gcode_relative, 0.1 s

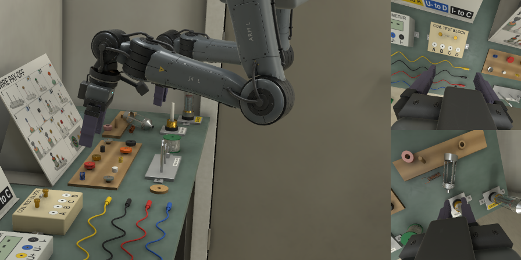R 410 -434 111, 18 -20 -96, -1 -98 20, 27. L 323 260 195, 19 5 -98, 25 -97 0, 94. Base. Camera -297 1542 641, 27 -92 -29, -95 -30 6

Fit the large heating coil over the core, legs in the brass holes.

T1 G91 G1 X7.8 Y4.5 Z-4.5 A-0.3 B2.6 C9.4 S26.7
